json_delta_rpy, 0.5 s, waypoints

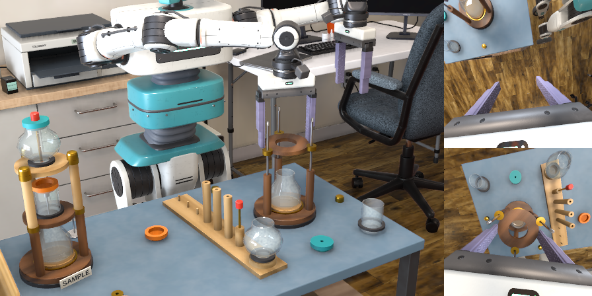R 534 64 203, 0 0 -100, -32 -95 0, 109. L 400 381 259, 0 0 -100, -100 6 0, 100. Base. Camera 1709 -756 779, -81 44 -39, 49 87 -2

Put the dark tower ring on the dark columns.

{"right": {"position": {"x": 0.1, "y": 0.0, "z": -55.0}, "rotation": {"roll": 0.0, "pitch": 0.1, "yaw": -0.2}, "grip": 0.79}, "left": {"position": {"x": -0.2, "y": 0.2, "z": 0.0}}, "base": {"forward": -0.2, "left": 0.0, "turn_left": 0.0}}
